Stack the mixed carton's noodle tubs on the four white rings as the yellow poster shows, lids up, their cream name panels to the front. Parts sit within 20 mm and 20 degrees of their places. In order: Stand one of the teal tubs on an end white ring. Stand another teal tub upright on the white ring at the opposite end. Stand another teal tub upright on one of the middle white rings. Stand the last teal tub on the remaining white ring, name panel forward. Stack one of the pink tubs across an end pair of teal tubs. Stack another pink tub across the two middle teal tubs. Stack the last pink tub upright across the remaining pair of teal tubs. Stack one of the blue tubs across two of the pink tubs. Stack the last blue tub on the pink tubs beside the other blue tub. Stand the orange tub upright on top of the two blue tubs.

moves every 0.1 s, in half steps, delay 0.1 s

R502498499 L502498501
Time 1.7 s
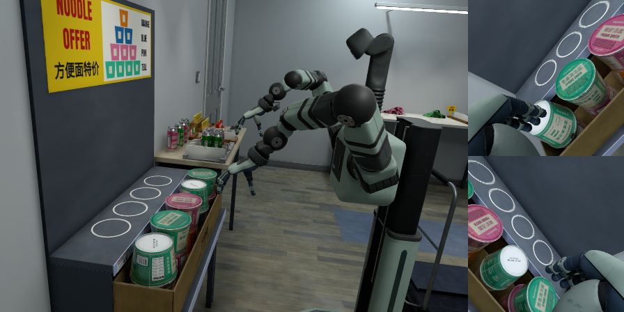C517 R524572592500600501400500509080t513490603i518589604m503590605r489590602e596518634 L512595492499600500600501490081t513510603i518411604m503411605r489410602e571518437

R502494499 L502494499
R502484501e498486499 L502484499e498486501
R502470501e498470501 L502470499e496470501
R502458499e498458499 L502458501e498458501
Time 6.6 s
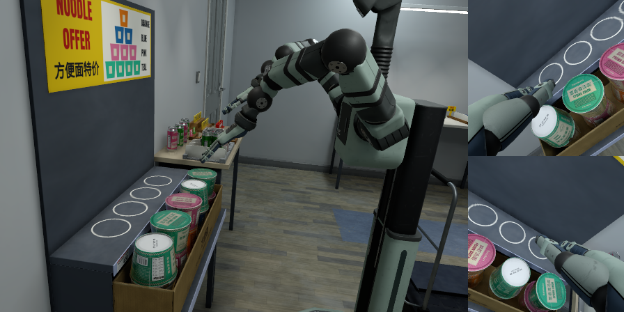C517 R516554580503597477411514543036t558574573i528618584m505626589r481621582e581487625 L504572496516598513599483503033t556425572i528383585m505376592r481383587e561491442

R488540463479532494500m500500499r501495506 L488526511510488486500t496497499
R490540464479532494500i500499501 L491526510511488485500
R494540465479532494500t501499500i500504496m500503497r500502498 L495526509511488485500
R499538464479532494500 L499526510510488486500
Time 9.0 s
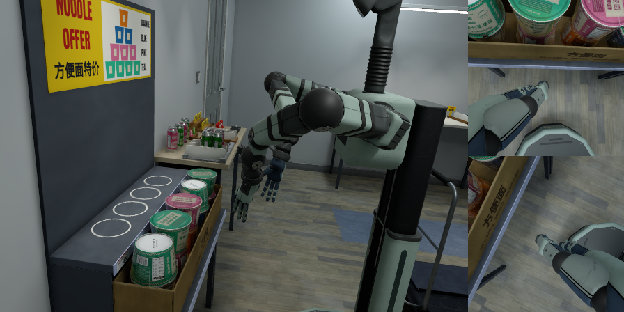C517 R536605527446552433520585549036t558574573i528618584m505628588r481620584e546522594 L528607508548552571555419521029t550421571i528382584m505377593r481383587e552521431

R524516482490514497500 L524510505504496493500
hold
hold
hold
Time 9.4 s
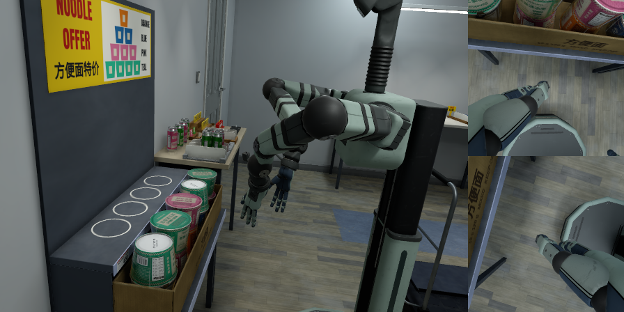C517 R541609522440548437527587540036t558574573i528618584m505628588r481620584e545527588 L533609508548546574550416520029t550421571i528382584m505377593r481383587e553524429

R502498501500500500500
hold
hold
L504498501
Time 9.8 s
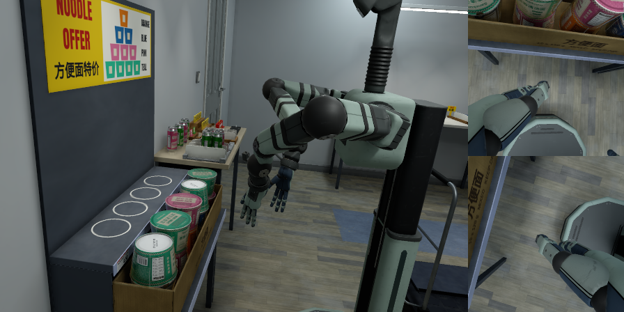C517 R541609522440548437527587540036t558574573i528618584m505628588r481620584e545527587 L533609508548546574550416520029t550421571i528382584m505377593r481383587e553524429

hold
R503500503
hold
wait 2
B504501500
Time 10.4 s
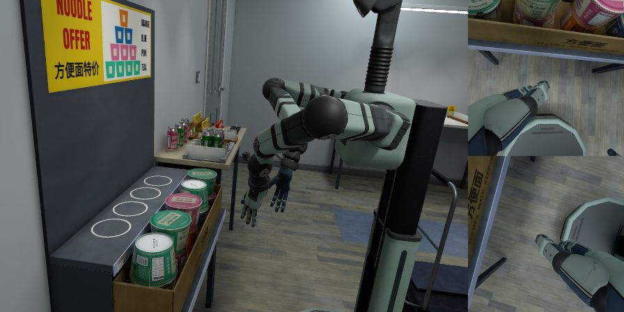C517 R541609522440548437527587540036t558574573i528618584m505628588r481620584e545527588 L533609508548546574550416520030t550421571i528382584m505377592r481383587e554524429

B511502499
L501500502 B520504498
B528505498
B535507498
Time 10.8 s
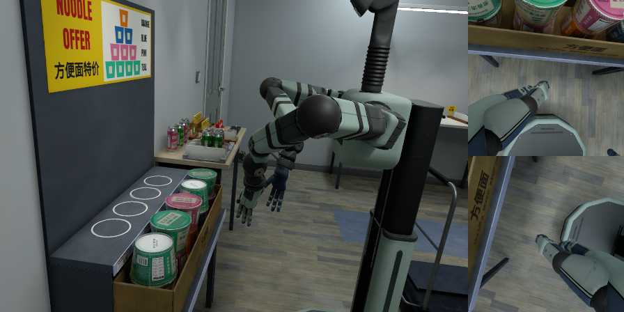C517 R535609522439548437527587540036t558574573i528618584m505628588r481620584e541527587 L528609508548547574551416520030t550421571i528382584m505377592r481383587e549524429

B541508498
R502498501 B546509497
B549510496
B552510496
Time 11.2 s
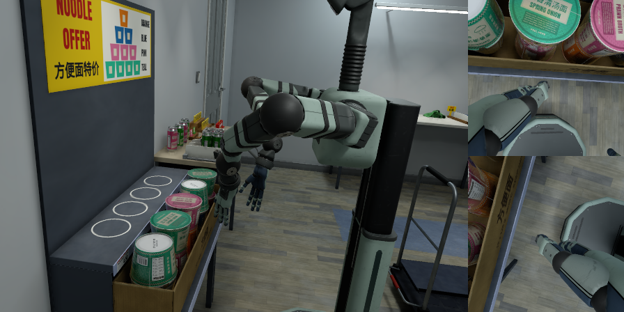C517 R516609521439548437528587540036t558574573i528618584m505628588r481620584e524527587 L508609507549546574550416519030t550421571i528382584m505377592r481383587e531524428

B553510496
B554510497
B553511497
B551510497
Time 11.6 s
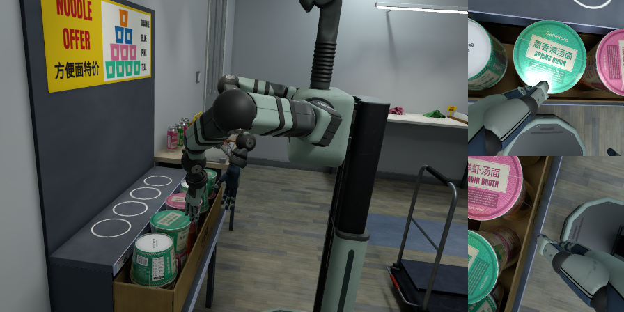C517 R493609520438548438528587540036t558574573i528618584m505628588r481620584e501527585 L485609506550546573551416519030t550421571i528382584m505377592r481383587e506524427

B547509496
B542508497
B536507498
B529506498
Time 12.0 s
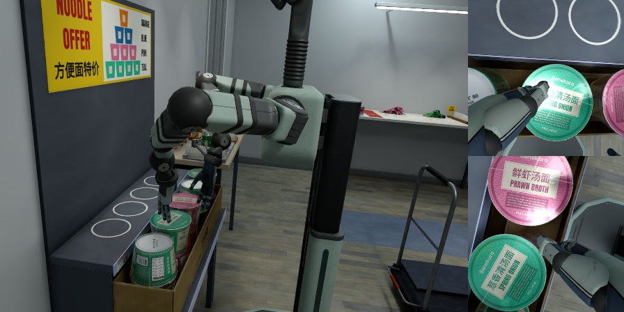C517 R472609519438548438529587539036t558574573i528618584m505628588r481620584e481527584 L464609506551546573551416518030t550421571i528382584m505377592r481383587e485524426

B522504498
L504498501 B514503499
B506501500
hold
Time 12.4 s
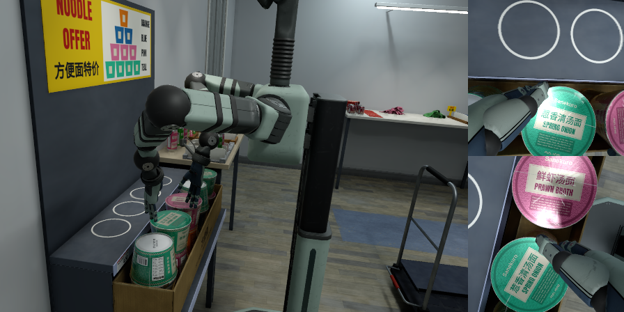C517 R464609519438548439529587539036t558574573i528618584m505628588r481620584e471527584 L456609506551546573551416518030t550421571i528382584m505377592r481383587e474524425

hold
hold
hold
hold
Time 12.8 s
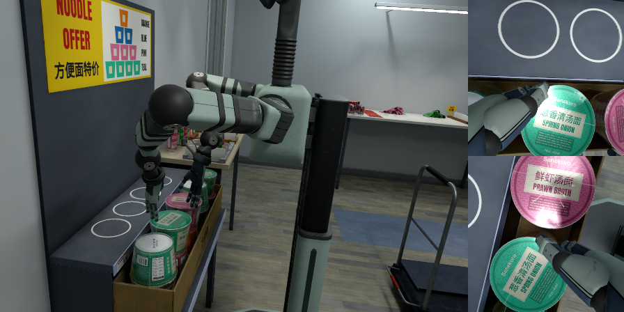C517 R465609519437548439529587539036t558574573i528618584m505628588r481620584e471527584 L457609506551546573551416518030t550421571i528382584m505377592r481383587e474524425

hold
hold
hold
R500512508 L496512505
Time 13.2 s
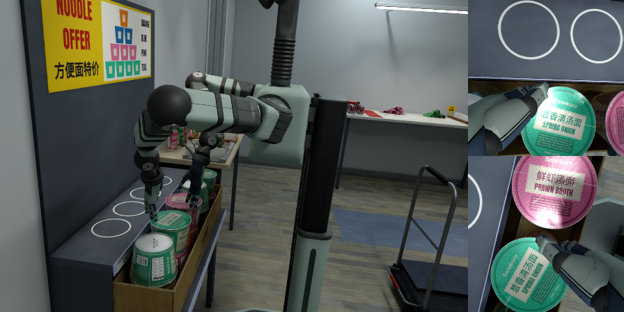C517 R464609519437548439529587539036t558574573i528618584m505628588r481620584e471527584 L456609506551546573551416518030t550421571i528382584m505377592r481383587e474524425

R496530513 L489528509
R494548513 L491548510
R498558508499500502500 L496558505500498500500
R499558502 L501558502
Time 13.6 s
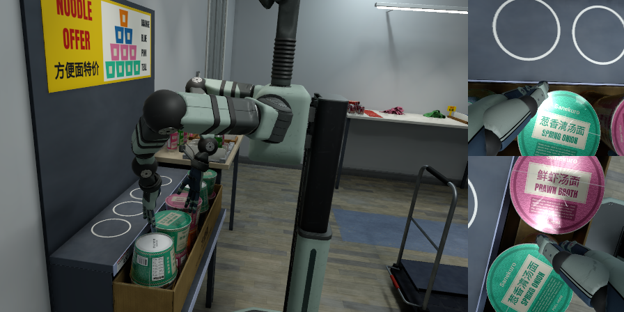C517 R463615521438548439529587539036t558574573i528618584m505628588r481620584e470532586 L454615507551546572551416518030t550421571i528382584m505377592r481383587e471527428

R501548498i500498502m500502498r500501498 L507548504t500500499i500499499m500498497r500498498
R498528493i499495505m500499501r500498501 L510526507i500500499m500499498r500499499
R495510490i499492507m500495504r500495504 L513510512i500501500
R494502492i499489509m500493507r501492507 L513500512i500501501
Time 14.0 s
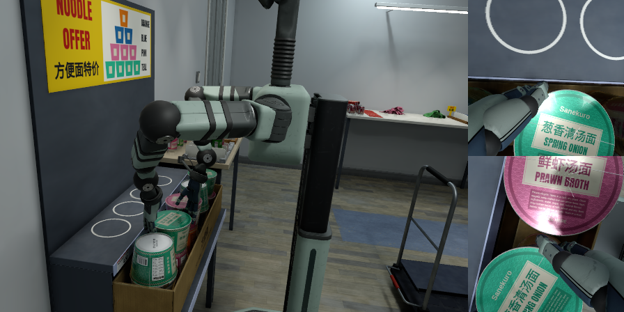C517 R462626520437548439528588539035t558574573i528615587m505627588r482619585e470540586 L455625508550546573551416518029t550421570i528382584m505377593r481382586e468533431

R494498494i499491507m500494505r501490509 L510498509i500504504
Ri500501500m500506493r502486510 Li499505505
Rm500508491r501492506 L506498506m500501501
R497494497i499498501m500505494r501500500 Lm500502502
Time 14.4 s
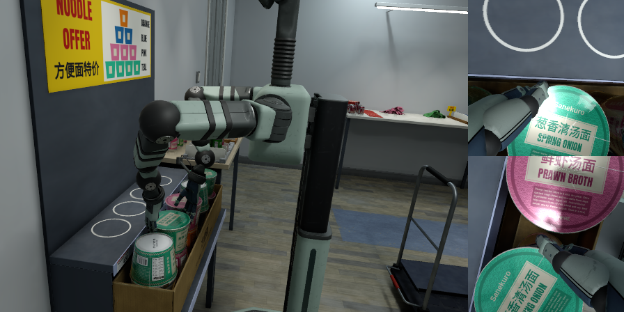C517 R461626519438549439529587540031t558574573i527611590m505623593r482610592e470540584 L456626509550547573551416519029t550421570i528385587m505374590r481382586e468533432

Rt499501500i499495503m500501498r501499501 L506496506i499503503
R498486499t496503499i499494504m500498501r501495504 L507488504
R498478499 L507480504
R499474498 L507476504i500503502m500502502
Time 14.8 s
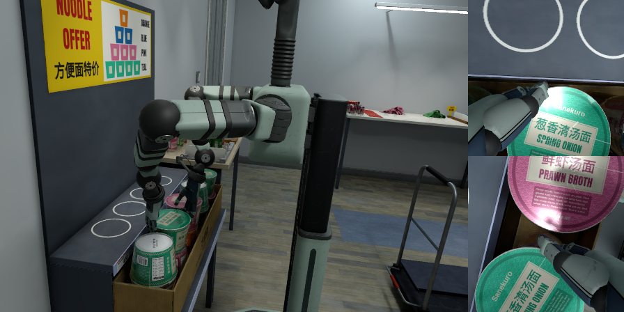C517 R461625519438549439529587540029t556575572i527611590m505623593r482612591e470539584 L456624509550547573551416519029t550421570i528386587m505375590r481382586e468533432

R499474498t497502499i499496503 L509476505
R497482497t497502499 L506484506
Rt497502499r502495503 L506492506i499503503
Li499504504
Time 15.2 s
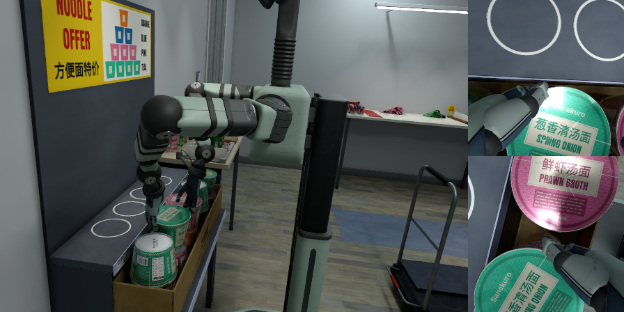C517 R461621519438549439529587540026t552578571i527610591m505622593r482611592e470536584 L456621509549547573552417519028t550421570i528386587m505375591r481382586e469530430

Lm500503502
R499494498 Li499504503
Rt499500500 Li499503503
hold
hold
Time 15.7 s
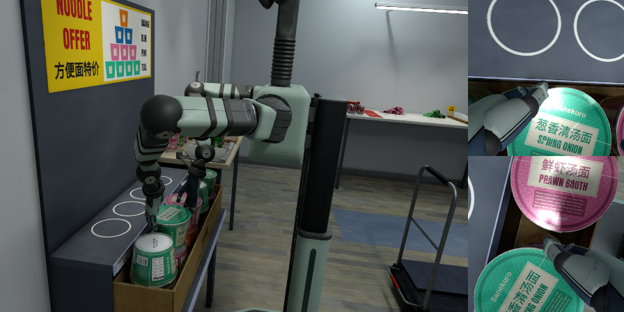C517 R461621519438549439529587540025t551578571i527610591m505622593r482611592e470536584 L456621509549548573552417519027t550421570i528387588m505376592r481382586e469530431

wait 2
Rm499502498
Li499502502
Lm500502502
Rm500502498
hold
Li499502502m500503502
hold
Ri498496503 Li499502502
R497492495 L509494505
R499476491 L511478499
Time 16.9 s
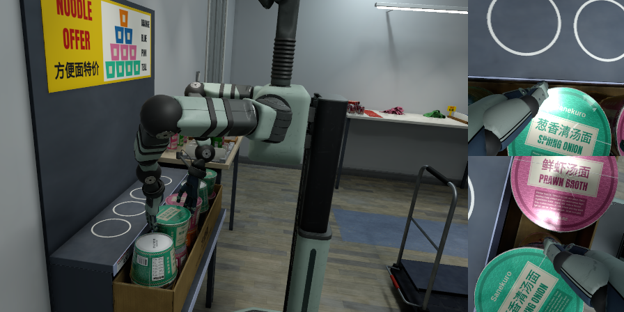C517 R461621519438549439529587540026t550578571i527610591m504623593r482611592e470536584 L456621509549548573552417519028t550421570i527386589m505376592r481382586e469530430

R499456483497498503500 L511458493501500496500m500503502
R491430474497494503500i499496503 L507432483503494497500i500502501
R478412470497488503500e505446506 L496416478502490499500e540466460
R452414473497482503500 L474418477502486499500
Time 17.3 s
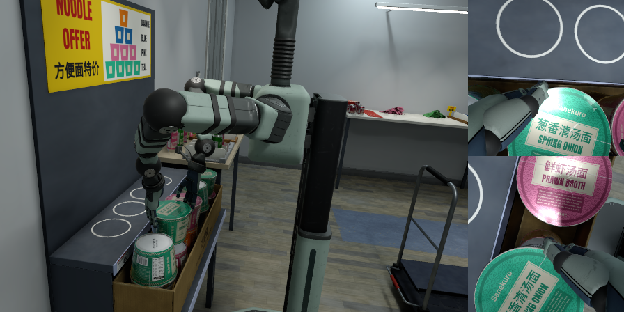C517 R461613517439549438528587541026t550578571i527611590m504623593r482611591e470530583 L455613506548548574551417521027t550421570i527386589m505376592r481382586e473525426

R427432478497480503500 L448436484501482496500m500503503
R405456483495482503500 L425460492501480496500
R393478488495482503500 L413482496503482497500i499502501
R388490491497484503500 L407494497503486497500i499502502m500504503
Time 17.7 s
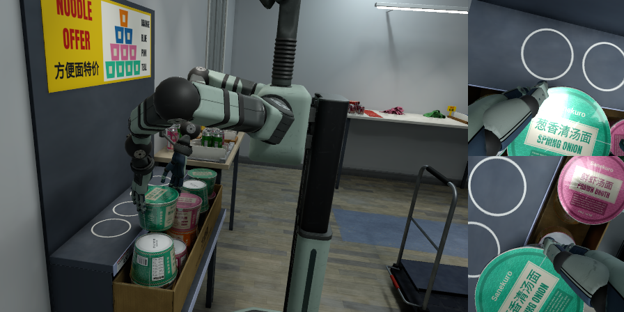C517 R448600512448549430523587544026t550578571i527611590m504623593r482611591e472522587 L444599501537548579548417528028t550421570i528386588m505376591r481382586e477520423

R388494491497486503500 L406496498503488497500
R392494492497486503500 L408498501502488499500
R399496494494488505500i498496503 L413500503504488499500
R422506495494490505500 L433510507504492499500
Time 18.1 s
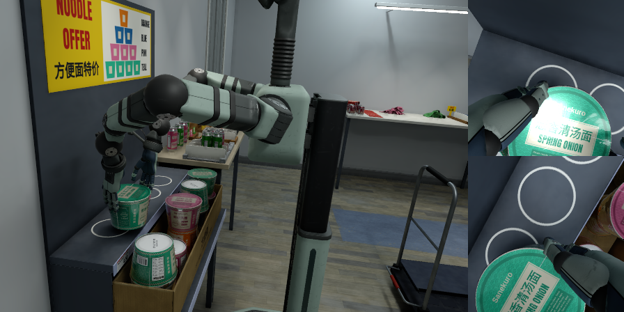C517 R425600511456550425519586547026t550578571i527611590m504623592r482612591e471523584 L422599500529548583544416533028t550421570i528386588m505376592r481382586e471520431

R447518494497494503500 L458522508502496499500
R475526492 L483528509502498499500
R494526492 L500530508
R500520494 L508522509
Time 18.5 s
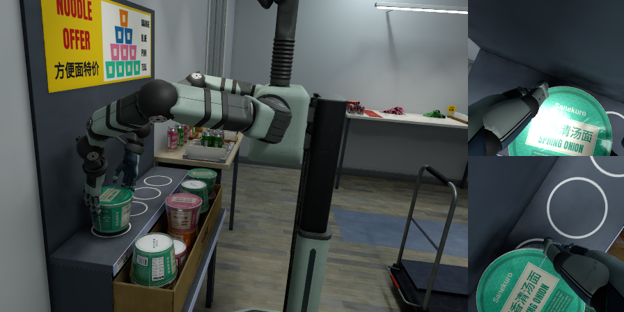C517 R413604511460550423516586547026t550578571i526611590m504623592r482612591e470528578 L411604499525548584543416534028t550421570i528386588m505376592r481382586e466523438

R502510494i499496503m500501498 L508512509
R503504497t502499500i500499501m500502498r501498502 L507508504t502501501i499500500m500502502
R504500501t505497502i501504496m500503496r500504497 L504504501t505503502i500497497m500501501r500499498
R505498506t507496502i501507493m500504495r500508493 L499500496t507505503i501495495m499496496r500498498
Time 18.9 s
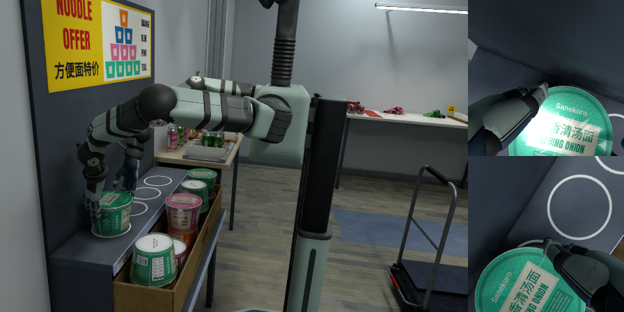C517 R413607511460549423516587547026t550578571i527611590m504623593r482611591e470530578 L411607499525548584543417534027t551422570i528387588m505377592r481382586e465525438

R507496511i501507493r500508493 L499498491i501496496m499495495r500498497
R509496513498500501500t503498501i501504496 L499496489m499496495
R507496511 L500496494t501501500m500498497
L501496498r500497497
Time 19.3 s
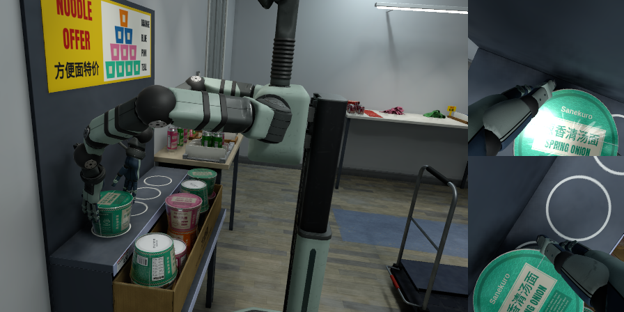C517 R414607513459548422515587546034t557574573i528618584m504624591r482620584e470530581 L410607498526546585542416533036t557426573i528382584m505374589r481381586e465526438

R503498503r500499501 Lm500499499
hold
Lr500500499
hold
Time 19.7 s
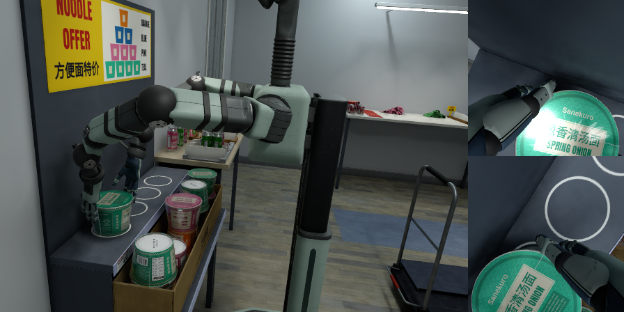C517 R414607513459548422515588546034t558574573i528618583m504624591r482619585e470530582 L410607497526546585542416533037t557426573i528382584m505373587r481379583e465526438

hold
R505498504 Lr499498497
R507496504 L503496503
hold
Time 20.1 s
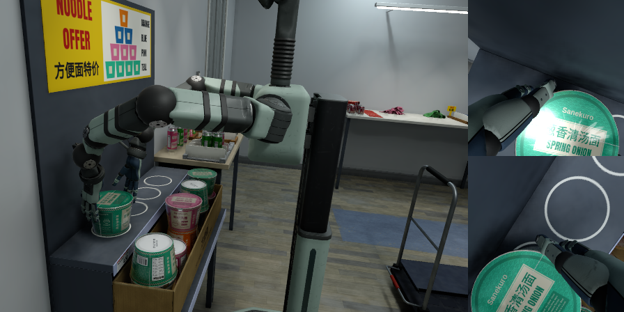C517 R414607513459548422515588546034t558574573i528618583m504624591r482619585e470530582 L410607497526546585542416533037t557426573i528382584m505373588r482382586e465526438

hold
hold
R504482501 L504482499
R504462501 L504462499
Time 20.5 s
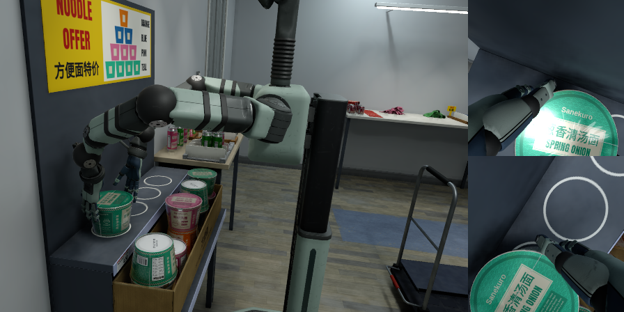C517 R414607514459548422515588546034t558574573i528618583m504624591r482619585e470529582 L410606497526546585542416533037t557426573i528382584m505373588r481382586e465526438

R506438500 L505438497498500499500
R512426495499500498500 L509422497497502497500
R527432487494504494500 L524430489495504490500
R545456476488506490500 L538454478491506483500
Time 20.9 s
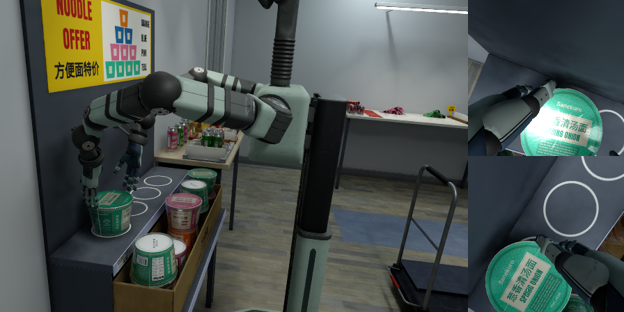C517 R416593512460548422516588545034t558574573i528618583m504624591r482619585e471522584 L411593496527547584541416534037t558426573i528382584m505373588r481382586e467519436

R557488465483508486500 L547486470487508475500e497482516
R565516459480510483500 L552514468484510472500e489494524
R569534458480512483500 L555532465482512469500
R572540457480512483500 L557540463482512469500
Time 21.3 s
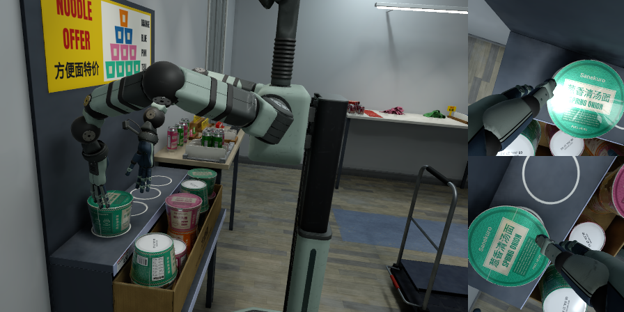C517 R428592504459542419528590532035t558574573i528618583m504624591r482619585e472523587 L421592489541549577528413541037t558426573i528382584m505373588r481382586e468513438

R574542458482512484500e494558505 L561544466484512472500
R572542455482512484500e494564498 L561546466484512472500
R572542457482512484500 L561548464482510471500
R569540458481512486500 L557546465481510473500
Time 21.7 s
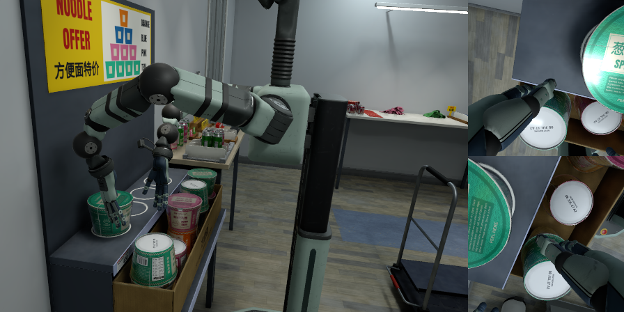C517 R443602495456536418541590517035t558574573i528618583m504625591r482619585e470534587 L434602480558548566512415551037t558426573i528382584m505373588r481382586e465515443

R553532470486508490500 L546536474486508479500
R537522480492506493500 L532524485492506485500
R521510492495504496500 L519512493496504493500
R509504499
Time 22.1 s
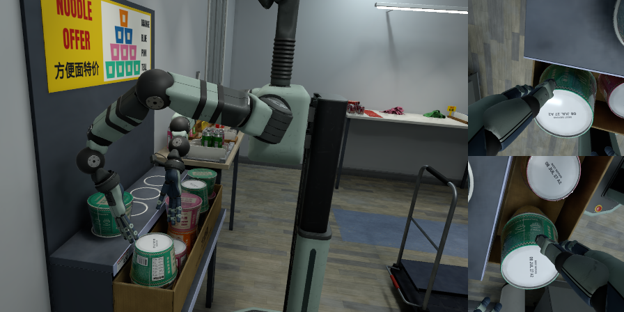C517 R452608489453532418548588506035t558574573i528618583m504625591r482619585e471544586 L442609475567545559504418558037t558426573i528382584m505373588r481382586e462518449

hold
hold
hold
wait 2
R499498502
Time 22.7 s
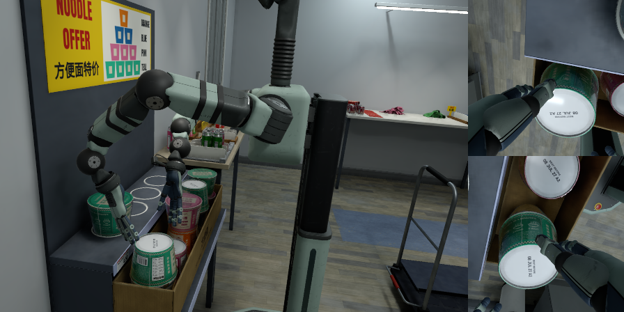C517 R453608488453531418548587505035t558574573i528618583m504625591r482619585e471545586 L443609474568545558503419558037t558426573i528382584m505373588r481382586e462519449

hold
R502498501
hold
hold
R504514501 L502516501500498500500
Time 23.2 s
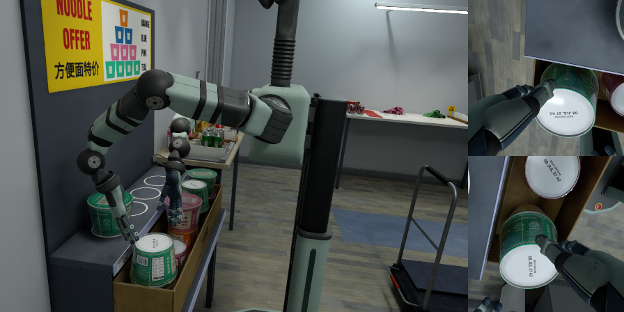C517 R453608488453531418548587505035t558574573i528618583m504625591r482619585e471545586 L443609475568545558503419558037t558426573i528382584m505373588r481382586e462519449

R506534500500498500500 L502536499
R504554499 L502554499
R504564499 L504564501
R502566501 L504566501
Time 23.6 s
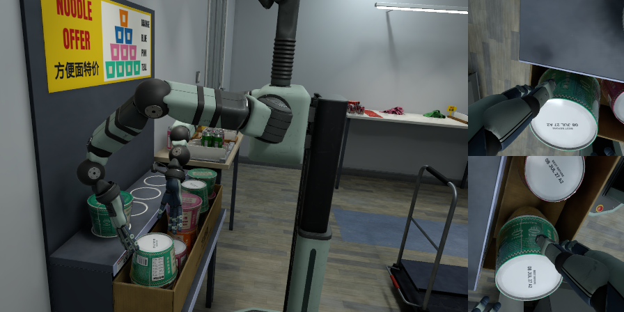C517 R453615488454531417548587506035t558574573i528618583m504625590r482619585e471549585 L442616474567544559503419558037t558426573i528382584m505373588r481382586e460524450

R502558501i499497503m500504496 L504558501i500502502m500501501r500497496
R499540498i499494506m500501499r500497503 L507540504i499505505m500505505r500499499
R496522493i499491508m500497503r500493506 L510520509i499507507m500508507r501503502
R495508490i498488509m500492507r501490508 L509506511i498510508m500510509r501506505
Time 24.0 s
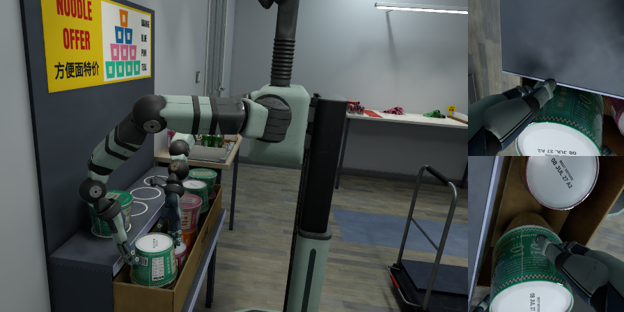C517 R452628487454531417548587506034t558574573i528614587m504627588r482618586e473557583 L443629475568544559503418558034t558426573i528385587m505375590r481381585e459533452

R495500490i498485510m500492507r501487509 L508500509i498514509m500514510r501506505
R494496492i499491506m500503496r501490507 L506498508i499509506m500500501r501505503
Ri498490507r500499501 L508498509501500498500i500499500m501500500r499493493
Ri499498502m501499501r501499501 L510496509i499500500m501501501r499493493
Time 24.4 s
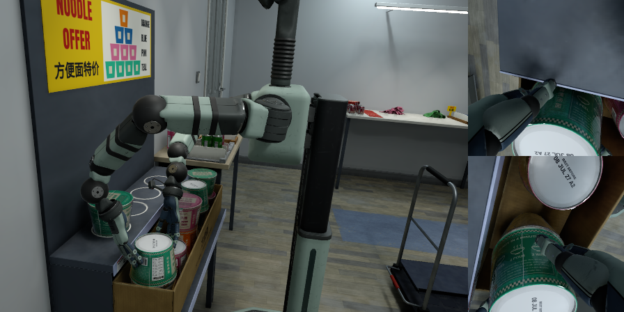C517 R452629486455533417549587508029t558574573i527608592m504624591r482608594e473558580 L443630475567546558504419559029t558426573i527392593m504378593r482389593e459533452

R497490495i499497502m501496504r501497502 L508494509t498498499i499503502m500505503r499495495
R497484495i499495503m500494506r501495504 L506488506t496497499i499506504m500507506r500499499
R497476497t499500500i499493504m500495504r501494504 L506480506t495496499
R497472497t499501500 L508476507t496497499
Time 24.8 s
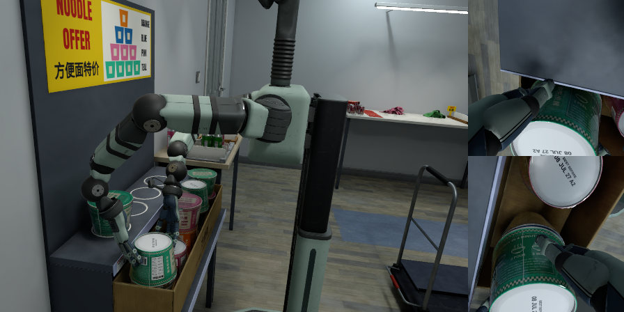C517 R452628485455533417549587508029t558574573i527608592m505622593r482608594e473557580 L443629475567546558504420559029t555425572i527390591m504377592r482386590e459533452

R497472497i499494504m500496503 L508476509t497498499
R497480497t498501499i499494504m500495504 L508482509
Rt499500499 Lt498499499
Ri499494504
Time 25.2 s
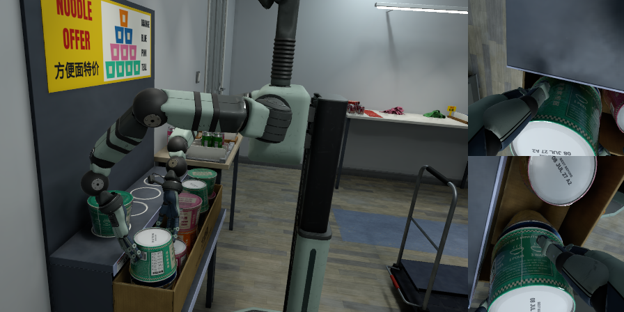C517 R452625486455533417549587508025t556575573i527607593m505620594r483606596e472554581 L443625475567546558504420560026t552422571i527390591m504377592r482386590e459529451

Rt497502499 L508498507
Rt495504498r501496502
hold
Rm500496504
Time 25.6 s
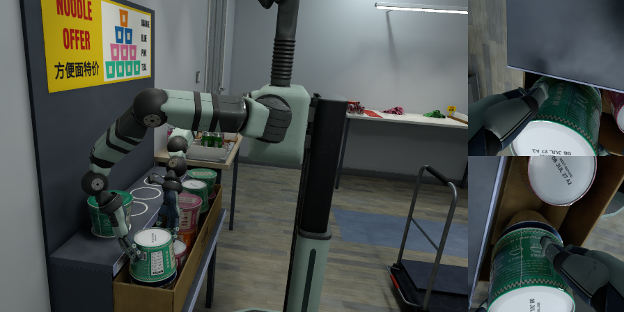C517 R452625486455533417549587508023t552577571i527606594m505620595r483605596e472554581 L443625475567546558504420560026t550421570i527390591m504377592r482386590e459529451

Rr501496503
Rt499500500r501495503
hold
Rm500496503
